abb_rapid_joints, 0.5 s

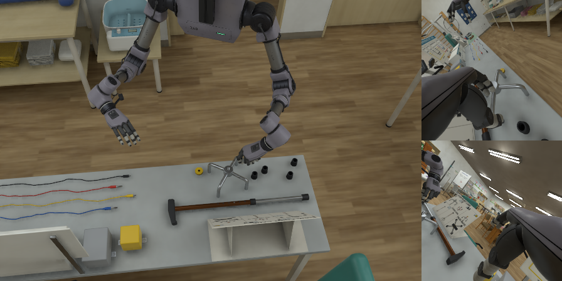R joints 18 20 104 73 -68 -44, 579 -191 318, 33 47 -82, 47 67 58, 96, tips 15 -12 123, 26 105 124, 5 106 125, -16 106 122, -40 102 103. L joints 6 26 104 60 -90 -58, 445 303 165, 1 0 -100, -34 94 0, 51, tips 14 -14 124, 23 -79 126, 5 -80 125, -11 -40 66, -27 -38 59. Torso joints 538. Base. Camera 1419 378 1669, -56 -15 -82, -28 96 1
T_ROB_R: MoveAbsJ [18.4,19.9,103.7,73.4,-68.4,-44.4], vmax, fine, tool0;
T_ROB_R: g_MoveTo 96.0;
T_ROB_R: Set_thumb [15.1,-12.1,123.0];
T_ROB_R: Set_index [25.9,105.5,124.4];
T_ROB_R: Set_middle [5.0,106.4,125.3];
T_ROB_R: Set_ring [-16.1,106.3,121.7];
T_ROB_R: Set_little [-39.7,102.1,103.1];
T_ROB_L: MoveAbsJ [6.5,26.0,103.9,59.8,-90.1,-58.1], vmax, fine, tool0;
T_ROB_L: g_MoveTo 50.7;
T_ROB_L: Set_thumb [14.5,-13.9,124.3];
T_ROB_L: Set_index [23.4,-79.3,125.5];
T_ROB_L: Set_middle [5.0,-79.7,125.4];
T_ROB_L: Set_ring [-11.3,-40.2,65.9];
T_ROB_L: Set_little [-27.1,-37.8,59.3];
Set_torso [538.3];
Set_base [0.0,0.0,0.0];

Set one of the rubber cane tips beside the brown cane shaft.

T_ROB_R: MoveAbsJ [18.4,19.7,103.7,73.3,-68.4,-44.4], vmax, fine, tool0;
T_ROB_R: Set_thumb [15.0,-12.0,123.1];
T_ROB_R: Set_index [25.9,105.4,124.4];
T_ROB_R: Set_middle [5.0,106.3,125.3];
T_ROB_R: Set_ring [-16.1,106.2,121.8];
T_ROB_R: Set_little [-39.7,102.0,103.2];
T_ROB_L: MoveAbsJ [5.9,27.9,91.6,63.8,-86.6,-73.4], vmax, fine, tool0;
T_ROB_L: g_MoveTo 50.8;
T_ROB_L: Set_index [23.5,-79.2,125.5];
T_ROB_L: Set_ring [-11.6,-40.7,65.5];
T_ROB_L: Set_little [-27.4,-37.7,59.4];
Set_base [0.1,0.1,0.0];
